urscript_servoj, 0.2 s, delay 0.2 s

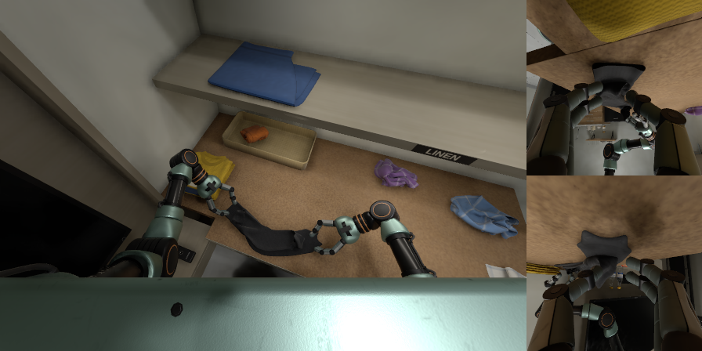R joints -13 23 92 75 -94 156, 295 -187 842, -20 79 -58, -94 -31 -11, 32, tips 0 -25 145, 12 24 147, -12 24 146. L joints 18 3 69 40 -111 145, 424 131 847, -38 -57 -73, 79 -61 7, 32, tips 0 25 145, 12 -24 146, -12 -24 146. Torso joints 810. Base. Head 0 58. Camera 122 -1 1557, 53 0 -85, 0 -100 0
servoj([-0.2215, 0.4040, 1.6065, 1.3173, -1.6434, 2.7213]) # right
rq_move(190) # right
set_thumb([0.000, -0.025, 0.145]) # right
set_index([0.012, 0.024, 0.147]) # right
set_middle([-0.012, 0.024, 0.146]) # right
servoj([0.3155, 0.0593, 1.2022, 0.7025, -1.9319, 2.5321]) # left
rq_move(190) # left
set_thumb([0.000, 0.025, 0.145]) # left
set_index([0.012, -0.024, 0.146]) # left
set_middle([-0.012, -0.024, 0.146]) # left
set_torso([0.810])
set_base([0.000, 0.000, 0.0000])
set_head([0.0003, 1.0118])

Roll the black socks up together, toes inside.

servoj([-0.2481, 0.4618, 1.6463, 1.3665, -1.6164, 2.7207]) # right
set_middle([-0.012, 0.025, 0.147]) # right
servoj([0.3103, 0.0805, 1.2403, 0.7317, -1.9412, 2.5327]) # left
rq_move(189) # left
set_index([0.012, -0.025, 0.147]) # left
